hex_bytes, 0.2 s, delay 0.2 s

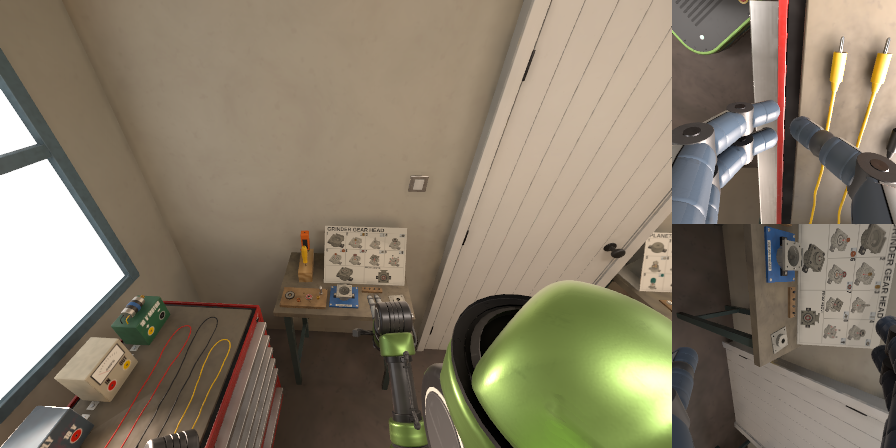R 124 718 491, -5 65 76, -5 -76 64, 126, tips 0 -75 146, 12 74 147, -12 74 147. L -350 794 135, 0 100 0, -99 0 12, 8, tips 0 13 145, 12 -12 147, -12 -12 147. Base. Head -35 35. Camera 1020, 0 57 82, 100 0 0

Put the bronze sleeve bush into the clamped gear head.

8087FF7F8800800800000800800800800800800800800800803802800800800800EFA8008008008008008008008008007E95D77FE800800
